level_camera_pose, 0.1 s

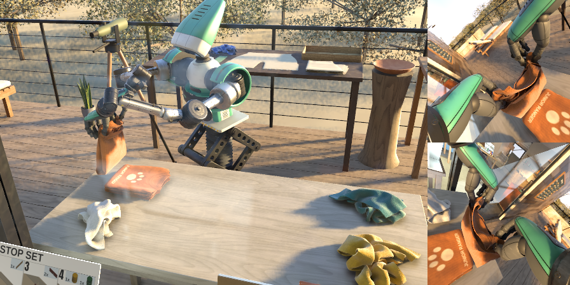R -428 667 1577, -11 99 -9, -92 -14 -37, 4, tips 16 40 124, 22 59 127, 6 58 126, -13 51 122, -27 51 109. L -464 669 1448, -6 99 10, 78 11 -62, 1, tips 18 -41 124, 22 -57 127, 4 -56 125, -13 -49 122, -27 -52 109. Base. Camera 1733, -2 45 89, 100 4 0
R393667644489599491408486463004t500500500i500500500m500500500r500500500l500500500 L384667612494599510578511438001t500500500i500500500m500500500r500500500l500500500 B500500500

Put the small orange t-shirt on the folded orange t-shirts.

R392669644489599491408486464000t504537479i498475489m499486493r500498499 L382669612494599510577511437000t502464479i498525488m500508495
